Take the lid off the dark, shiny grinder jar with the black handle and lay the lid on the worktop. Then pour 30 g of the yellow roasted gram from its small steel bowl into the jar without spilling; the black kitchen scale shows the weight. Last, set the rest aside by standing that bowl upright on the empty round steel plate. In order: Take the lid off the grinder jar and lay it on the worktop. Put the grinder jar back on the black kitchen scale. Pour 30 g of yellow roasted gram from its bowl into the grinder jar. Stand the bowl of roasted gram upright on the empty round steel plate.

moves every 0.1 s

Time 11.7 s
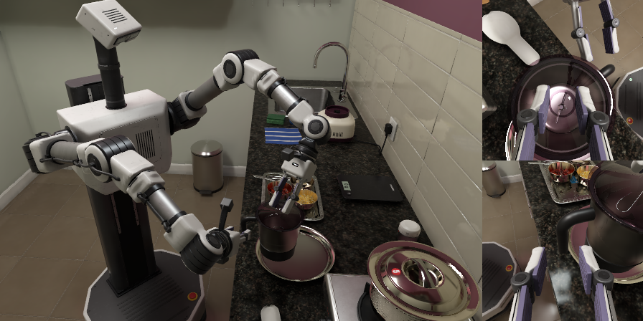C530 R499659427533549581593494465036e424603430 L527641435456576453427500568028e499572515

R499499502500500500497
R500501504
R501503508
R502505511
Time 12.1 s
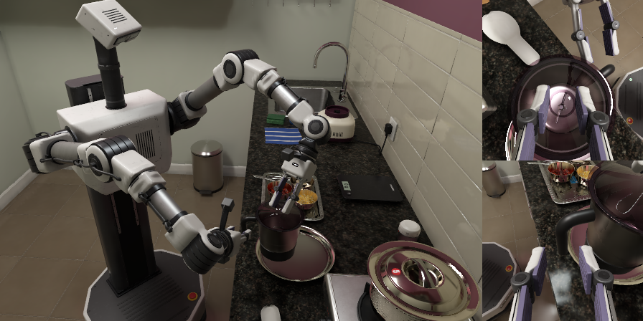C530 R500660428533548581593494465036e425603431 L527641435456576453427500568028e499572515

R503506514
R504508516
R504507516
R503506514
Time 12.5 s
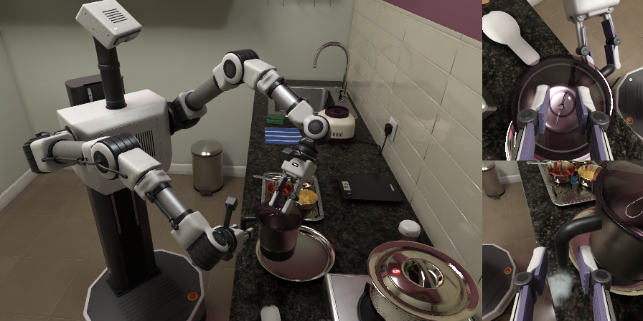C530 R502663433533548581593494465033e427603434 L527641435456576453427500568028e499572515

R501504510
R500502506
hold
hold
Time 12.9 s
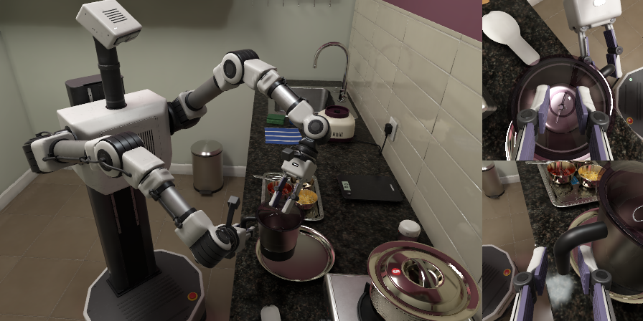C530 R503665436533549581593494465033e428603436 L527641435456576453427500568028e499572515

hold
R498499501500500499467
hold
hold
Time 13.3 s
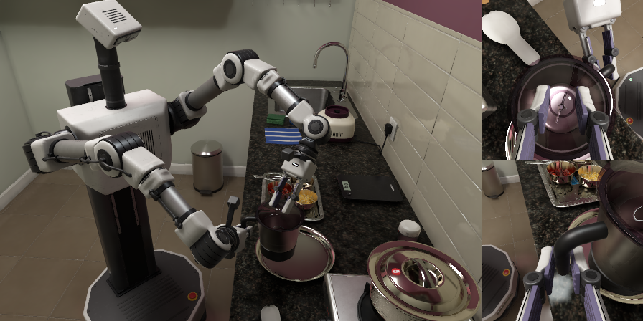C530 R503665436534548581593494465014e428603436 L527641435456576453427500568028e499572515

R498499501500500500500
hold
hold
L498497500
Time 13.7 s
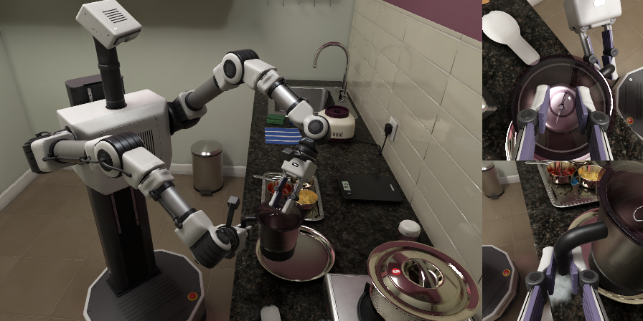C530 R503665436534548581593494465014e428603436 L527641435456576453427500568028e499572515

L498496500
L498493500
L499491501500499500500
L499486501
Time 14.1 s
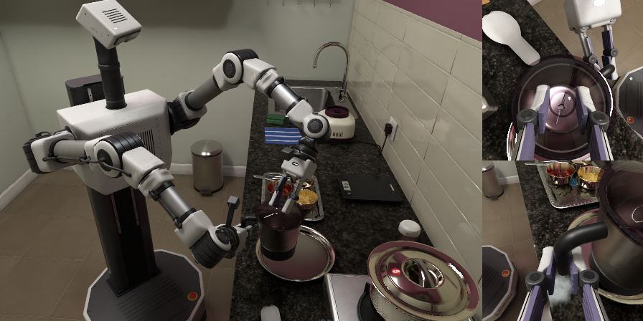C530 R503664436534548581593493465014e428603436 L527641434457577453427501568028e499572515

R497501501 L499482501
L499481502
L498485501
L498488501
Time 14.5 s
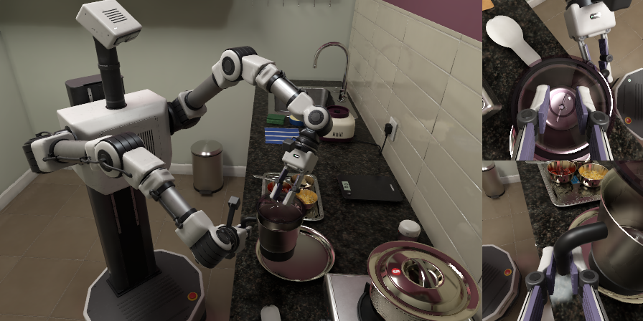C530 R503665436533549581594495465014e428604436 L527635435457576452426500567028e498570516

L498491500
L498495500
hold
hold
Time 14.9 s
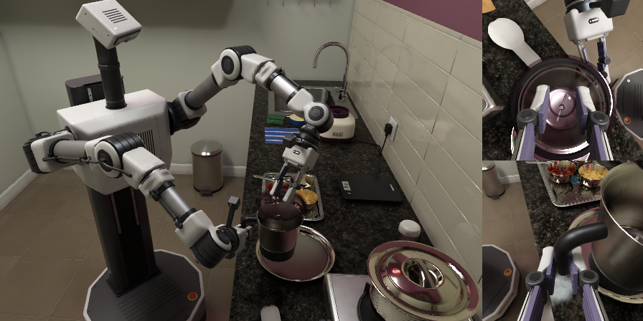C530 R503665436533549581594495465014e428603436 L527632434457576452426500567028e498570517

L503499502500499500500
L509498503500496500500
L521498505500492500500
L531498506500488500500
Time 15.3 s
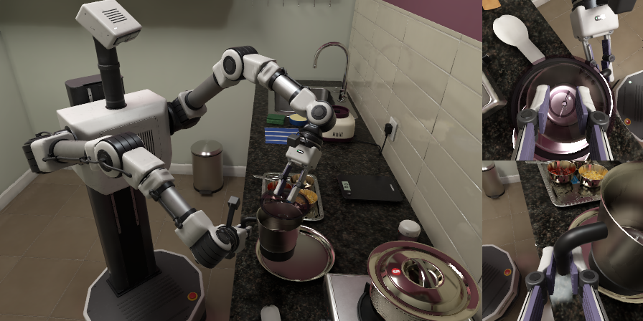C530 R503665436533549581594495465014e428603436 L531632435459576450423500564028e500570518

L542499509500485499500
L548501512500482499500
L551504515500480499500
L550508517500479500500
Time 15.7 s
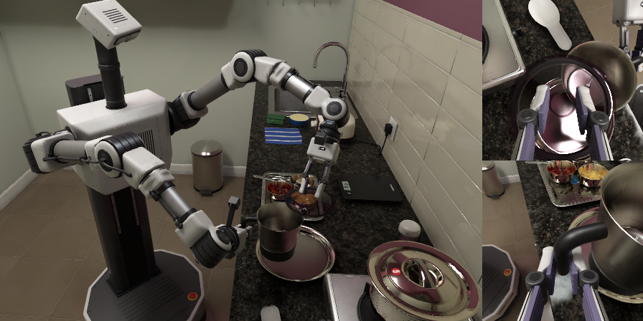C530 R503665436533549581593495465014e428603436 L549633439470576443411499546028e507574523

L549513519500479499500
L546519520500480499500
L542526521500481499500
L539532523500481499500
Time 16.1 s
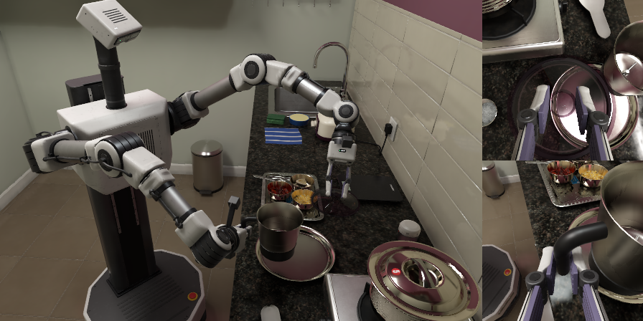C530 R503665436533549581594495465014e428603436 L568640447486576437402499521028e515579529

L536537524500481499500
L533540526500482499500
L530542527501483499500
L528541528501484499500
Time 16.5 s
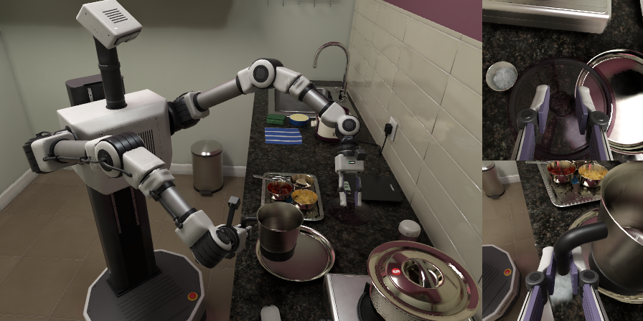C530 R503665436533549581594495465014e428603436 L582655456501576435400499498028e521584535

L527541530501484500500
L526541532500485500500
L522540529500486499500
L518541526500488499500
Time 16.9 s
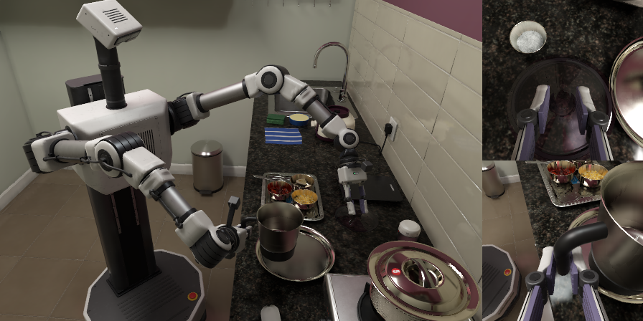C530 R503665436533549581594495465014e428603436 L592672467513576436402499478028e527591541

L512538519501491499500
L507534513501495500500
L502527506
L499520503
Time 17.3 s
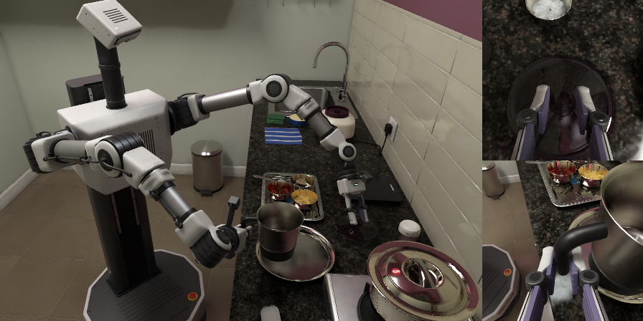C530 R503665436533549581594495465014e428603436 L596686473518577438404499470028e530598541

L498511501500499499500
L498506501
hold
L498500500500500500522
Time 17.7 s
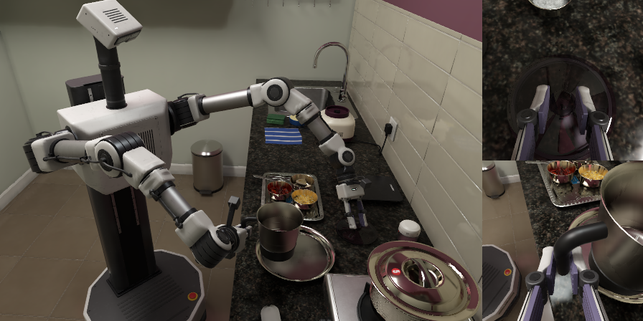C530 R503665436533549581594495465014e428603436 L597689473519576439405500470028e531600540

L498500500500500500500
hold
hold
hold
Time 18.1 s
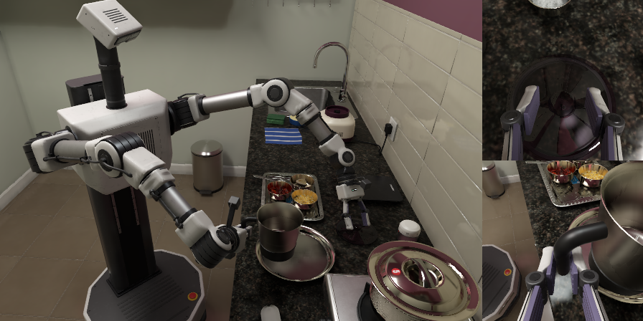C530 R503665436533549581594495465014e428603436 L597690473519577439405500470050e531601540

hold
L498494500
L498490500
L496482498
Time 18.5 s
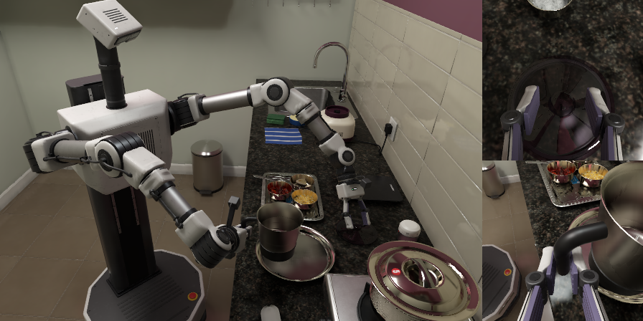C530 R503665436533549581594495465014e428603436 L596688473519577439405500470050e531600540

L493476496
L487469491499501501500
L480466487499501502497
L473464481498501503500
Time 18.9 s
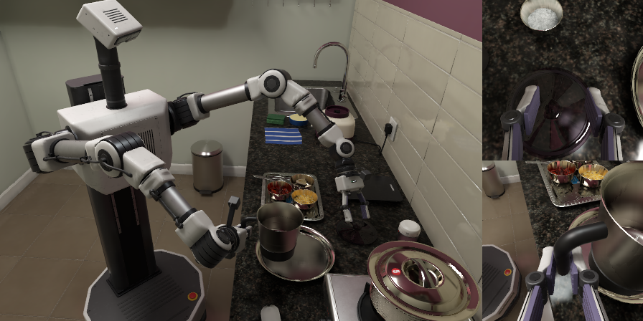C530 R503665436533549581594495465014e428603436 L593678470518576438405498470047e528592541

L467466478498501504500
L463467475498501504500
L462468476498500504496
L461468476498500504500
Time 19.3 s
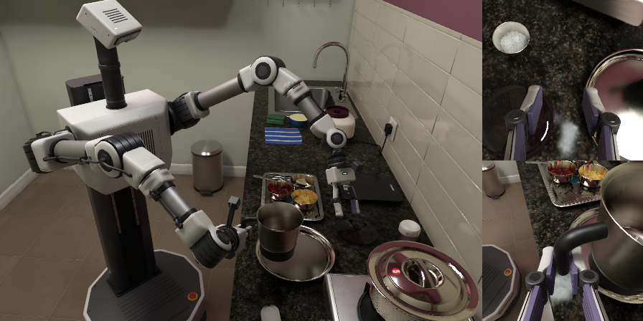C530 R503665436533549581594495465014e428604436 L580666461514575436405493471043e521581539

L461468478498501504500
L462468479498501504500
L462467479498501504496
L461467479499500504500
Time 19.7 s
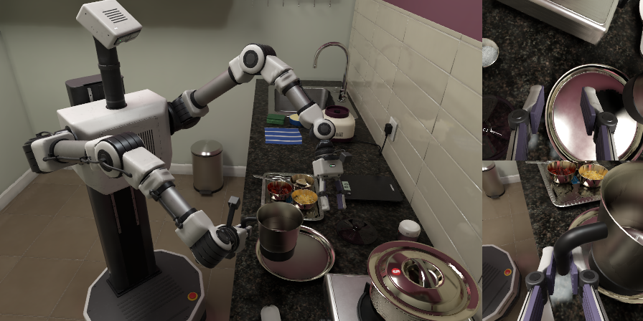C530 R503665436533549581594495465014e428604436 L566654452511575434405488471039e512571536

L460468479499500504500
L459472480499500504500
L460476481499500504497
L463482484500500503500
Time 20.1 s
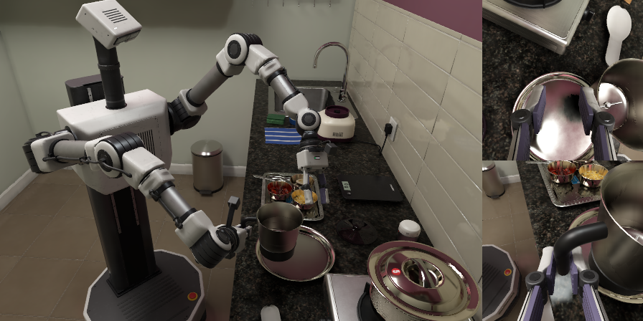C530 R503665436533549581594495465014e428604436 L551643444508574434406483471036e500562531

L468487487
L477492491500500502500
L485496494
L493498497
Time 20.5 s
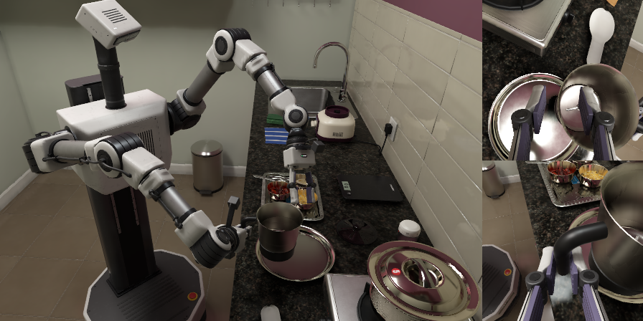C530 R503665436533549581594495465014e428604436 L542640440506575434406481470036e493559527

hold
hold
L498498501
hold
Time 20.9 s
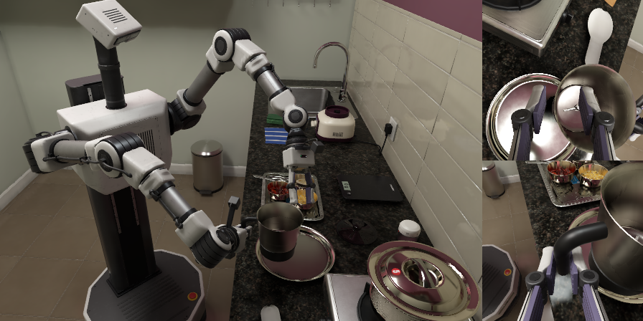C530 R503665436533549581594495465014e428604436 L541640440506575434406481470036e492559527

L498500501
L498503500
L499507500
L499510501
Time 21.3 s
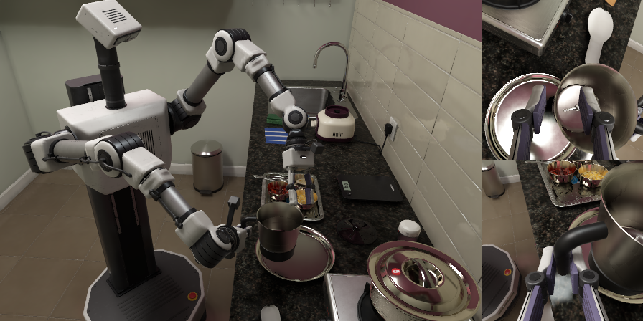C530 R503665436533549581594495465014e428604436 L541641440506575434406481470036e493559527

L499514501501500500497
L498518501
L498519501
L498516501
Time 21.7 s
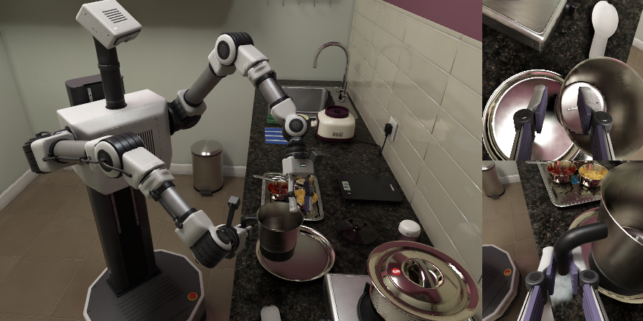C530 R503665436533549581594495465014e428604436 L542648440505575435407481470033e495562525

L499511501
L498506500
L498503500
hold
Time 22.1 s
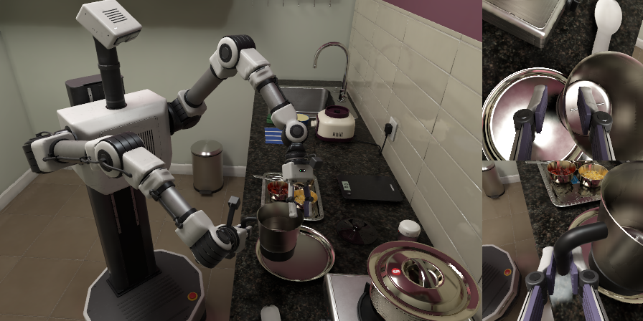C530 R503665436533549581594495465014e428604436 L542651440505575435407481470033e496563524

hold
hold
L498498501499500500467
hold
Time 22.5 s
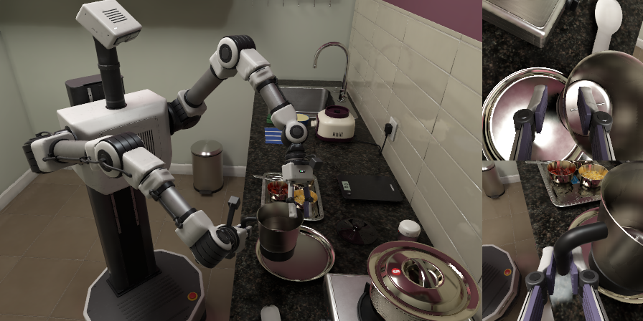C530 R503665436533549581594495465014e428604436 L542652440505575434407481470033e496563524

hold
hold
L500498500500500499500
hold
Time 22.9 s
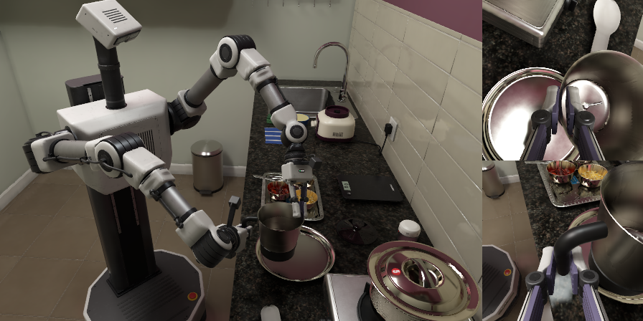C530 R503665436533549581593495465014e428604436 L541652440505575434407480471007e496563524

hold
hold
R498499501500500500500
hold
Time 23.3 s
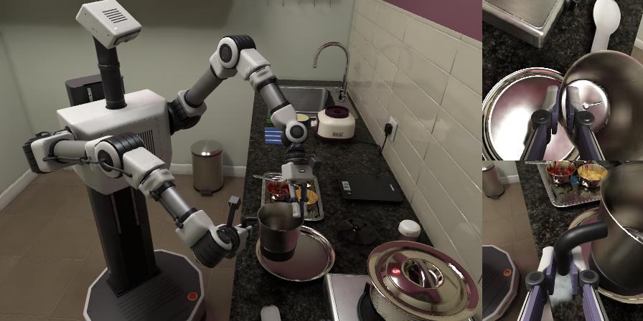C530 R503665436533549581593495465014e428604436 L541652440505575434406480471007e496563524

hold
hold
R498499501
hold
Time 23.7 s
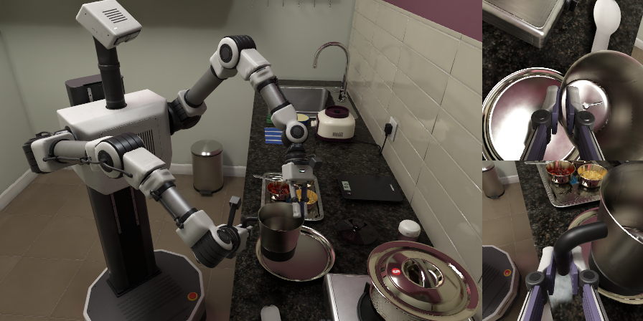C530 R503665436533549581593495465014e428604436 L541652440505575434406480471007e496563524

hold
hold
hold
hold
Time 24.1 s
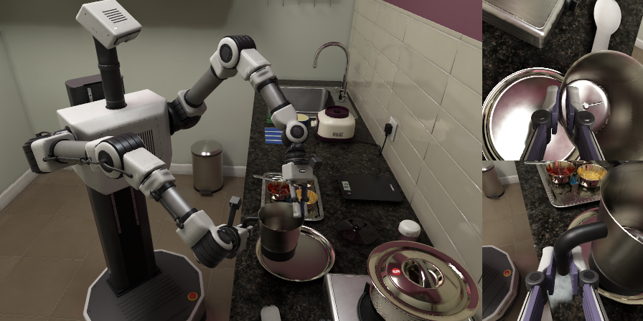C530 R504665436533549581593495465014e428604436 L542652440505575434406481471007e496563524

hold
hold
hold
R498499501500500500522
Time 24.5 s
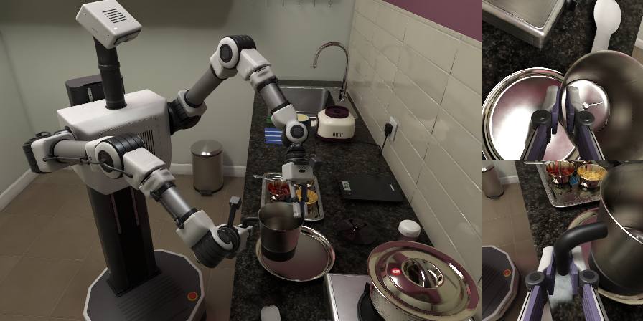C530 R504665436533549581593495465014e428604436 L542652440505575434406481471007e496563524

hold
hold
hold
R497498499
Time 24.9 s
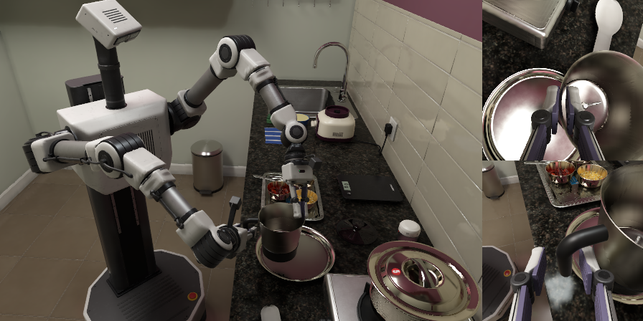C530 R504665436533549581593495464036e428604436 L542652440506575434406482470007e496563524

R494496496500500499500
R491493491
R488489485
R484485479500500499509 L499499502
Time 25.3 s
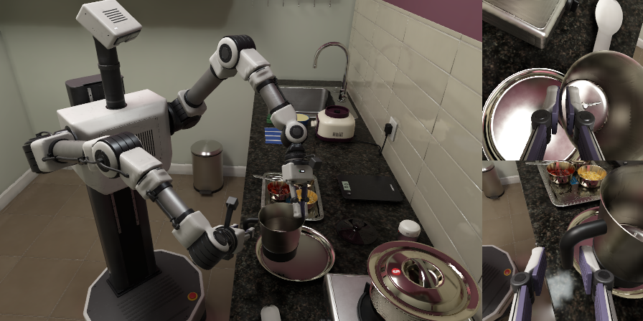C530 R501663433534548581593494464036e426603434 L542652440506575434406482470007e496563524

R477482475 L500499504500499501500
R470479473500500500523 L503500507500496501500
R462478473 L507501512499493501500
R458478475499499500520 L511503518499490500500
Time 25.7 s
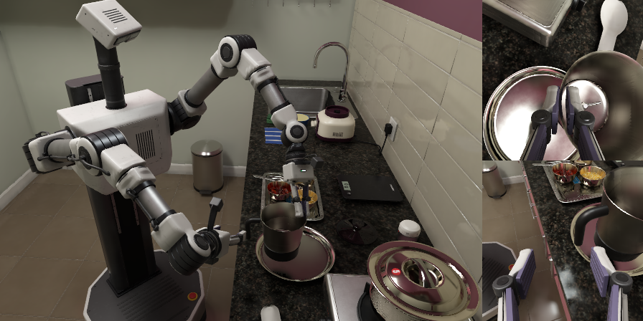C530 R492656423534548581593494464060e419597428 L544652442509575435408481466007e497563525

R454479477 L516504526499487500500
R456480480500499500516 L519505531499485500500
R460483483 L520506535499483501500
R469487487500499501504 L521505535500483501500
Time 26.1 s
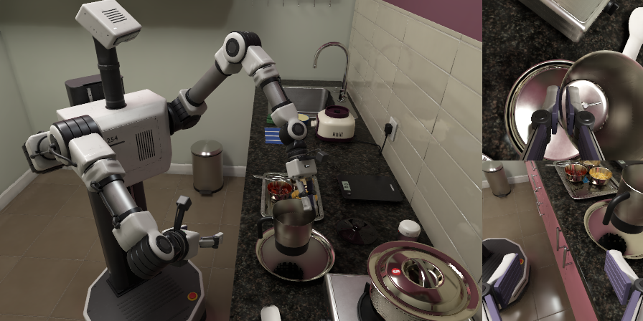C530 R475648414534548581593493464086e409587423 L551655453522574436416481450007e501562534

R479491491 L522504536500483501500
R487494494 L524503537500482500500
R493497498 L526502539499481500500
R497499501500500500500 L528499540499481500500
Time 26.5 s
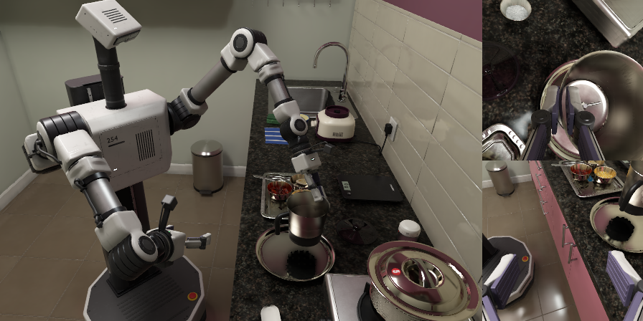C530 R470646411534548581593494465090e405585422 L561656466536574443430482432007e506562545

L530499543499480501500
R499499501 L532497543500480501500
L534496544500480501500
L536495544500480500500
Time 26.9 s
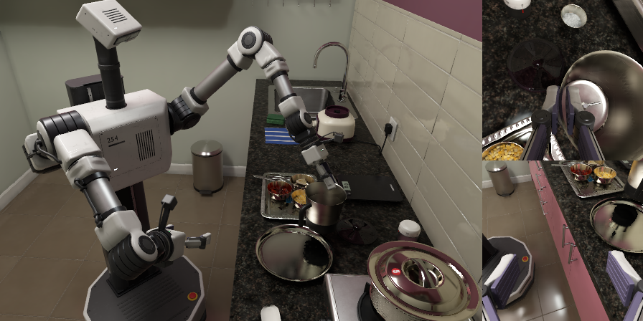C530 R470646411534548581593494465090e405585422 L574656483548575454449481416007e512565558

L537495545500480500500
L538495545500481501500
L538495545499482501500
L538495545499482500500
